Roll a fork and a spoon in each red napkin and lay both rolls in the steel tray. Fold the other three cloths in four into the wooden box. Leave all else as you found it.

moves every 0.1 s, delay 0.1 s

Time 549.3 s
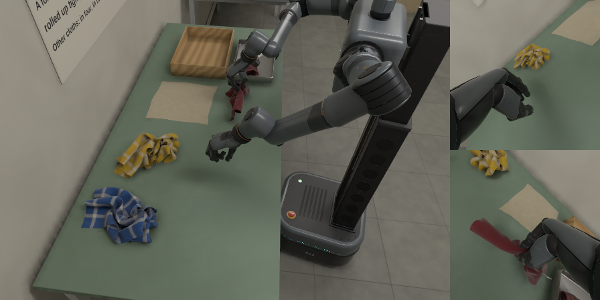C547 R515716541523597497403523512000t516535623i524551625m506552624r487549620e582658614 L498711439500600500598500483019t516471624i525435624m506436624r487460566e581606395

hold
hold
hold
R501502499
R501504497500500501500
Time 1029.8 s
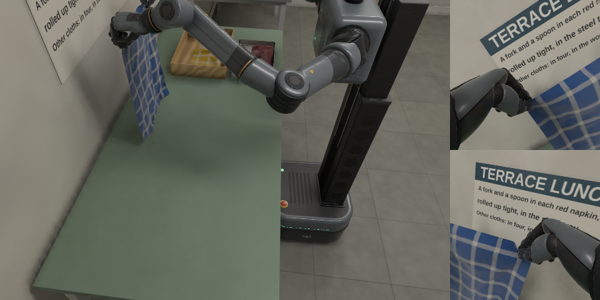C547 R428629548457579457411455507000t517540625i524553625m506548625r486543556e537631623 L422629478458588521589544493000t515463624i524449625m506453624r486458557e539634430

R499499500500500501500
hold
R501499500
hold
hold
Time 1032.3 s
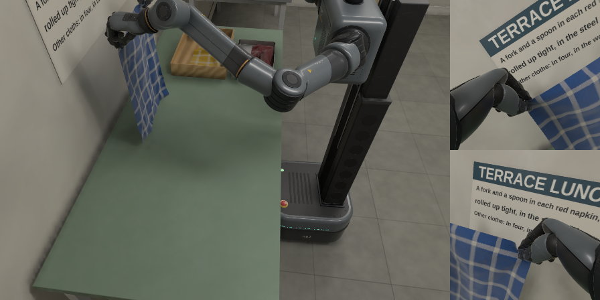C547 R427629548456579457411454507000t517540625i524553625m506548625r486543556e537631622 L421628478457588521589546492000t515463624i524449625m506453624r486458557e539634430

hold
hold
hold
hold
R497501501 L498502500
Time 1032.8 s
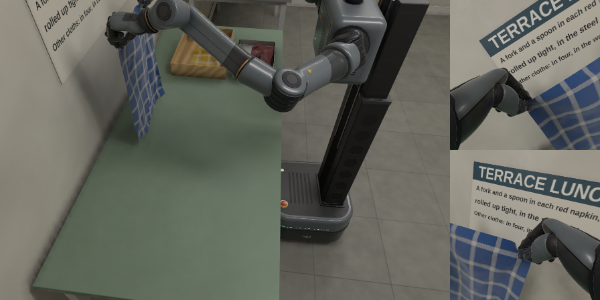C547 R428629548456579457411454507000t517540625i524553625m506548625r486543556e537631622 L421628478457588521589546492000t515463624i524449625m506453624r486458557e539634430

R494504501500500501500 L495504501500500501500
R491507501500500502500 L490506501501500502500
R488509501500500502500 L487508501501500502500
R487509501500500502500 L487509501500500502500
R487508501500500503500 L488508501500500503500
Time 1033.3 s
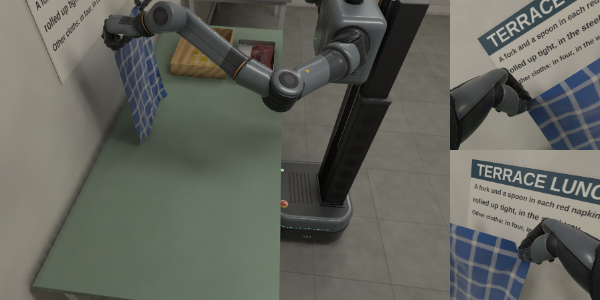C547 R423632548454578456412452507000t517540625i524553625m506548625r486543556e535634620 L417631478455587521588548492000t515463624i524449625m506453624r486458557e536636432

R490506501 L491507501
R494504501 L493505500
R497502500500501501500 L497502501500500501500
hold
hold
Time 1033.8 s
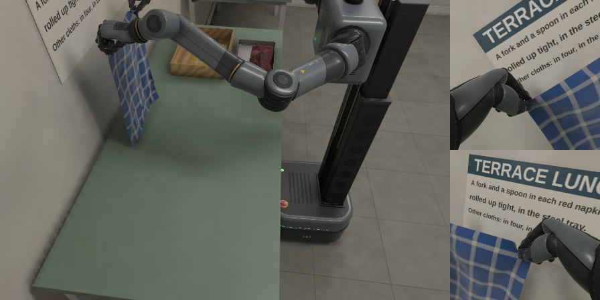C547 R419635548452576457414450508000t517540625i524553625m506548625r486543556e534636618 L413634479453585521586550492000t515463624i524450625m506453624r486458557e535638434

hold
hold
hold
hold
R505502500 L504502499
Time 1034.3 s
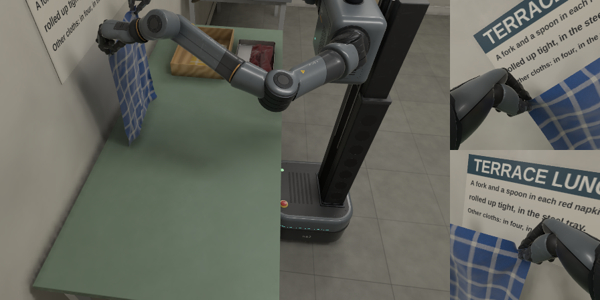C547 R419635548452576457414450508000t517540625i524553625m506548625r486543556e534636618 L413634479452585521586550492000t515463624i524450625m506453624r486458557e535638434

R510505500 L510505499
R516508499 L516508499
R519510498 L519510498
R521512498 L520512498
R521513498 L521512498
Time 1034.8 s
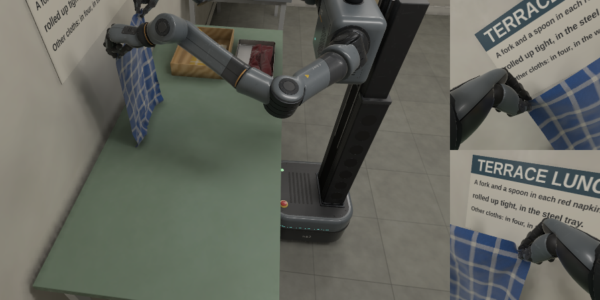C547 R426639548452576457414450508000t517540625i524553625m506548625r486543556e537640624 L420638478452585521586550493000t515463624i524450625m506453624r486458557e541641427

R520512499e510508514 L521512499
R520512498e509505513 L520512499
R520513498e509507512 L520513499e518501486
R520514498 L520514498e518498486
R520514498 L519514498e517501488
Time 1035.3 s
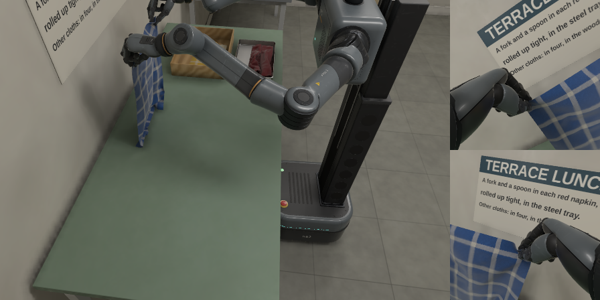C547 R436645547452576457414450508000t517540625i524553625m506548625r486543556e541644629 L430644478452585521586550493000t515463624i524450625m506453624r486458557e549642421

R519514499 L519514498e517503489
R518514499 L519515499e516502490
R519514498 L519515499e517500490
R519515498 L519515499
R519514498 L519514498
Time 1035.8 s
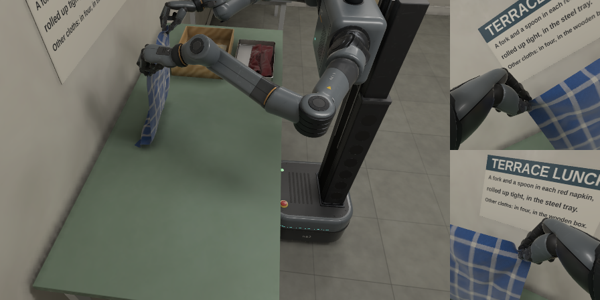C547 R447654546452576457414450508000t517540625i524553625m506548625r486543556e547651635 L441653476452585521586550493000t515463624i524450625m506453624r486458557e560643414

R519515499 L519514498
R518514499 L518514499
R515512499 L515512500
R511508499 L511509499
R505504499
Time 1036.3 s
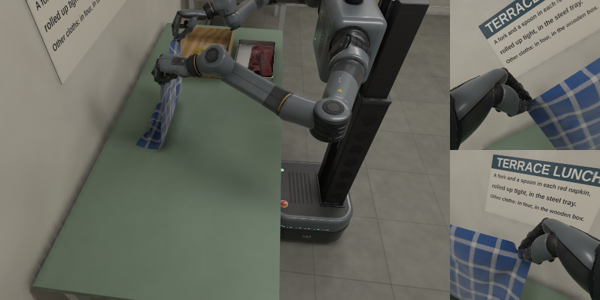C547 R457661545452576457414450508000t517540625i524553625m506548625r486543556e551656638 L450660476452585522586550493000t515463624i524450625m506453624r486458557e568643410

R501502500 L502501500
hold
L500500500
hold
hold
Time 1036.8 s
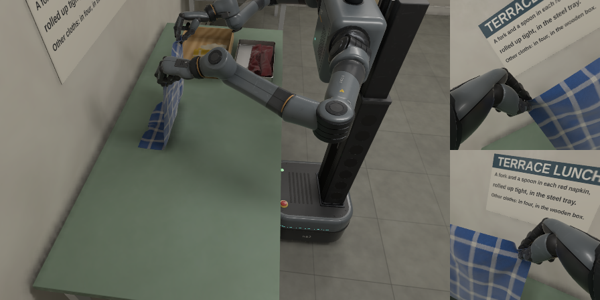C547 R457662545452576457414450508000t517540625i524553625m506548625r486543556e552656638 L451661476452585522586550493000t515463624i524450625m506453624r486458557e568643410

hold
hold
hold
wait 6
R504500500 L504500500
R509500499 L508500499
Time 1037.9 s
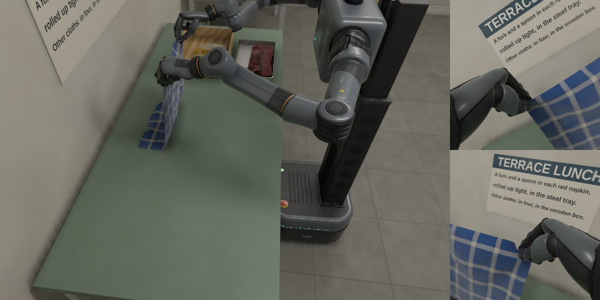C547 R458662545452576457414450508000t517540625i524553625m506548625r486543556e552656638 L452661476452585522586550493000t515463624i524450625m506453624r486458557e569643410

R514499499 L513500498
R517499499 L518500499
R519500498 L519500499
R519500498e506498506 L519500499
R518500499 L518500499
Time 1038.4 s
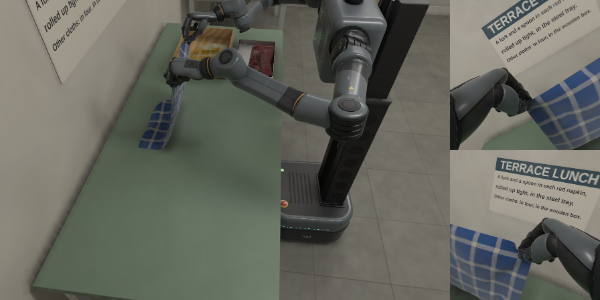C547 R466662544452576457414450508000t517540625i524553625m506548625r486543556e554657640 L460661475452585522586550493000t515463624i524450625m506453624r486458557e575639408

R518500498 L518500499e517480497
R518500498 L518500499
R518500499 L518500499
R514500499 L515501499
R510500499 L510500499
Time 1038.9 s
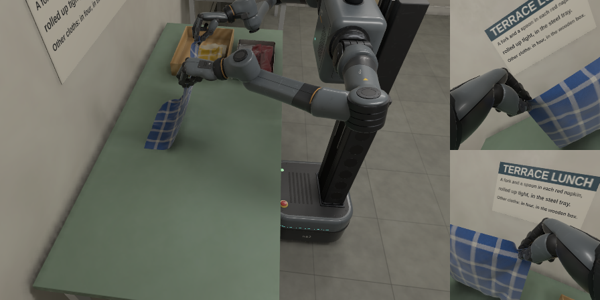C547 R475662544452576457414450508000t517540625i524553625m506548625r486543556e558657643 L469661474452585522586550493000t515463624i524450625m506453624r486458557e584630406

R505500499 L505500500
hold
hold
hold
hold
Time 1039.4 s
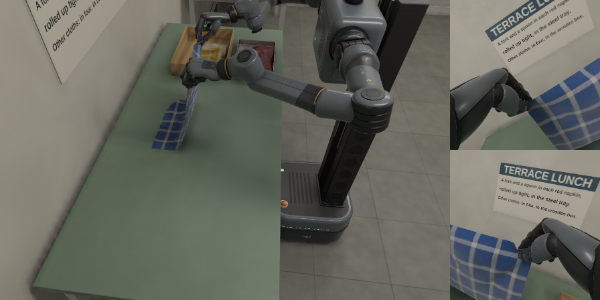C547 R477662543452576457414450508000t517540625i524553625m506548625r486543556e558657643 L471661474452585522586550493000t515463624i524450625m506453624r486458557e587631406

hold
hold
hold
hold
hold
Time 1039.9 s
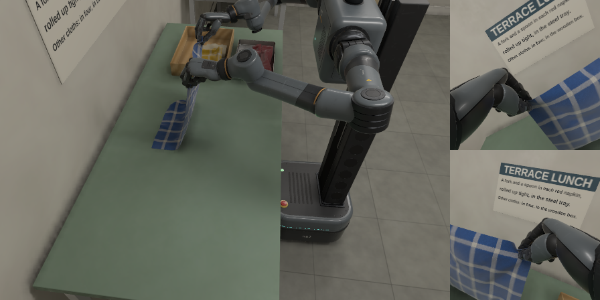C547 R477662543452576457414450508000t517540625i524553625m506548625r486543556e558657643 L471661474452585522586550493000t515463624i524450625m506453624r486458557e587631406

hold
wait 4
R504505500 L504505500
R508511500 L508510499
R512516499 L512516499499500499500e510511497
R516521498500500499500e509508503 L515521499e512515498
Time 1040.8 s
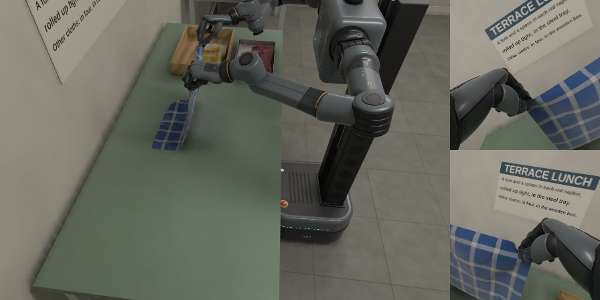C547 R480666543452576457414450507000t517540625i524553625m506548625r486543556e560660644 L474665474453586521587550493000t515463624i524450625m506453624r486458557e589634405

R517524498 L516523498e514522498
R517524499 L517524498500500499500e516522499
R517524498500500499500 L517524498e517521500
R516524498 L517524499e517520501
R516523499500500499500 L516524499500501499500
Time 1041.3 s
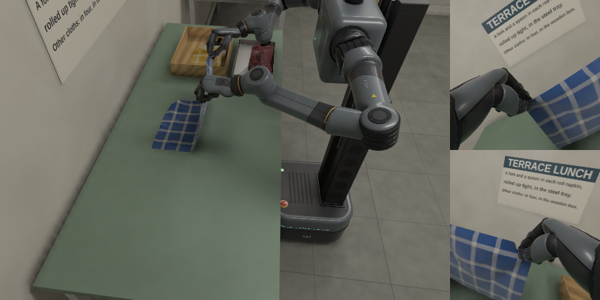C547 R489679542453577457413451508000t517540625i524553625m506548625r486543556e566666645 L483678473453586521587549493000t515463624i524450625m506453624r486458557e598646405

R517524499 L516524498
R517523498500499499500 L517523498500500499500
R517523498 L517523499
R517523498500500499500 L517523499500500498500
R517523499e512509500 L517523498
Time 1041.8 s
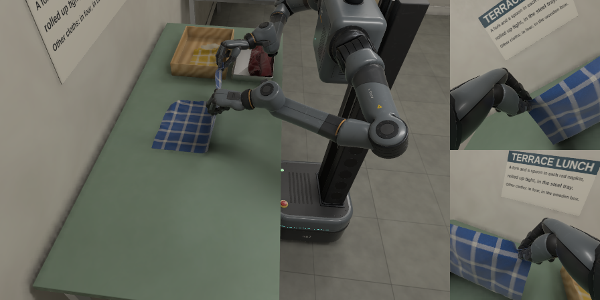C547 R499691542455578457412453507000t517540625i524553625m506548625r486543556e574674645 L493691472455587521588547493000t515463624i524450625m506453624r486458557e608655407

R518523499500500498500e511507501 L518523498500500498500
R518522499e512508500 L518523498
R519522498500500498500e513510499 L518522498500500499500
R519522498e514509499 L519522498500500498500
R519522498500500499500e514508499 L519522498
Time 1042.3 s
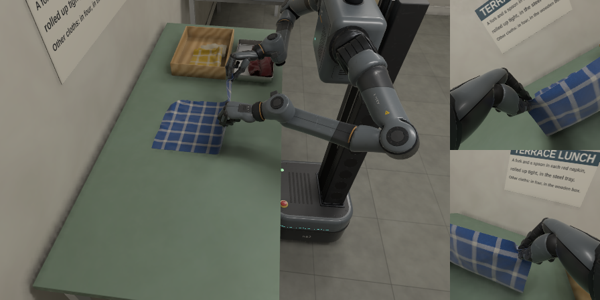C547 R508702541457579457411455507000t517540625i524553625m506548625r486543556e579677645 L502702471457588521589545493000t515463624i524450625m506453624r486458557e618661411

R518522499500500498500e513508499 L518522498500500499500
R518522499e513508499 L519522499500500498500
R518522498499500499500e513507499 L519521499
R519522498499500499500 L518522498500500499500
R519522498500500498500 L518522498500500498500
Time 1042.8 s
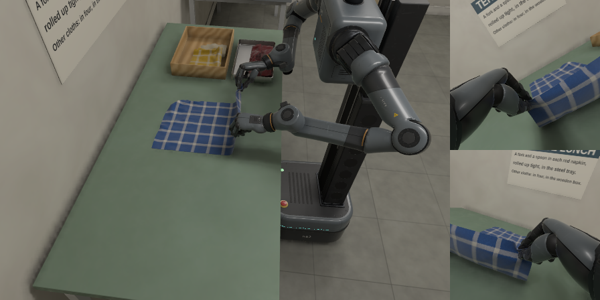C547 R519716540459580456410457508000t517540625i524553625m506548625r486543556e588682644 L513715470460589521590543493000t515463624i524450625m506453624r486458557e632666419

R519521498 L519522498
R518522499500500498500 L519522498500500498500
R519522499e510504499 L519522498
R520521498500500498500 L519521498500500498500
R520521498500500498500 L519521498500500498500
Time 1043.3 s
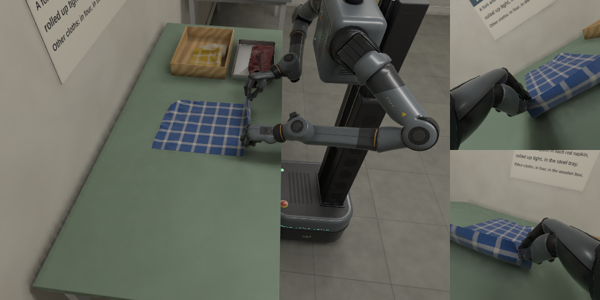C547 R529726539461581456409460508000t517540625i524553625m506548625r486543556e593685643 L522725470462590521591540493000t515463624i524450625m506453624r486458557e641668426

R519520498500500498500 L519520498500500498500
R515516499 L516516498
R511512500500500499500 L511512499500500499500
R506507500 L505507499
hold
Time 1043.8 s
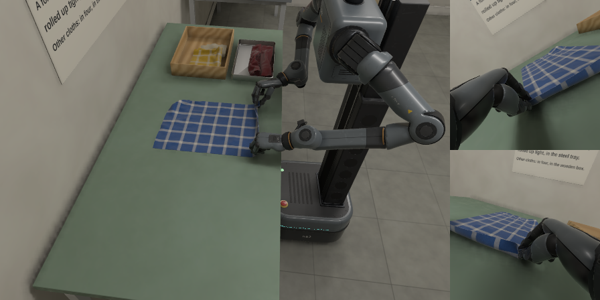C547 R537735539463582456408462508000t517540625i524553625m506548625r486543556e599688642 L531734469464591520592538493000t515463624i524450625m506453624r486458557e649670435

hold
L500499500
hold
Le498498496
Le496496492
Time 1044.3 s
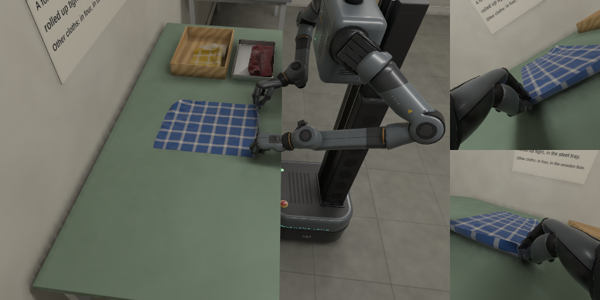C547 R537735539463582456408462508000t517540625i524553625m506548625r486543556e599688642 L531734469465591520592538493000t515463624i524450625m506453624r486458557e649669434

hold
Le495495492
Le493494490
Le494494491
Le494495491
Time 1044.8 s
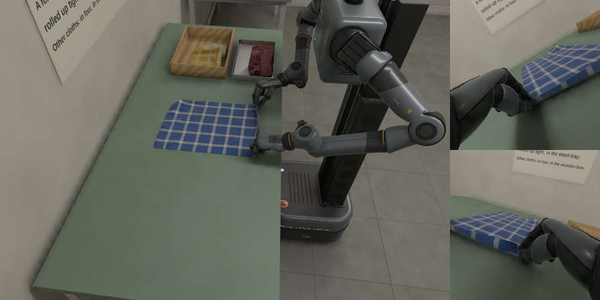C547 R537735538463582456408462508000t517540625i524553625m506548625r486543556e599687642 L531734469464591520592538493000t515463624i524450625m506453624r486458557e646666429

Le493494490
Le492493490
Le491492489
Le488490486
Le483486482
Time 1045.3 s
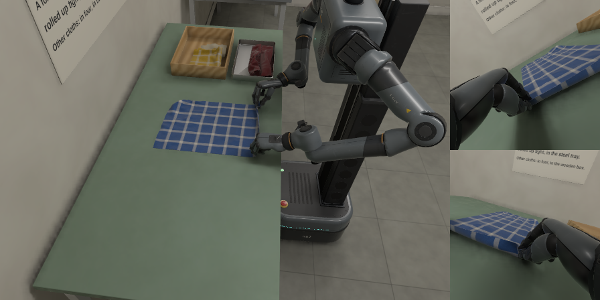C547 R537735538463582456408462508000t517540625i524553625m506548625r486543556e599688642 L531734469464591520592538493000t515463624i524450625m506453624r486458557e642662423

L500500500e479480478
L500501501e472478476
Le467476476
Le464476479
Le462474481
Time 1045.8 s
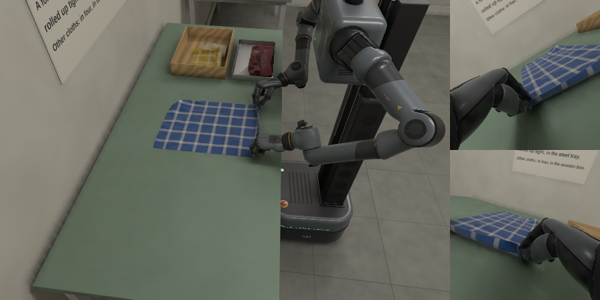C547 R537735538463582456408462508000t517540625i524553625m506548625r486543556e599688642 L531734469464591520592538493000t515463624i524450625m506453624r486458557e626650411

Le462476485
Le461476488
Le462479492
Le467483494
Le472486497
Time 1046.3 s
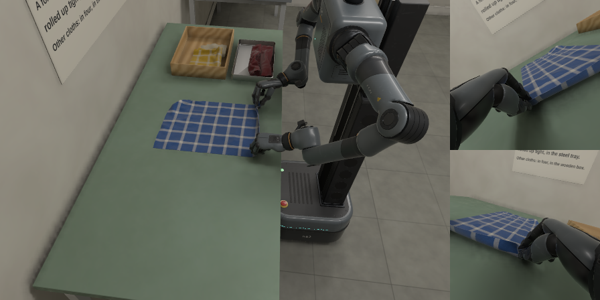C547 R537735538463582456408462508000t517540625i524553625m506548625r486543556e599688642 L531734469464591520592538493000t515463624i524450625m506453624r486458557e609640406

Le474488499
Le479489499
Le482493501
Rt502521492i499489496m500492495 L501500500t503480493i499510496m500506497
R502499500t501508496i500499499m500503498r500499503 L502499499t502491496i500500499m500496499r500501503e494494500
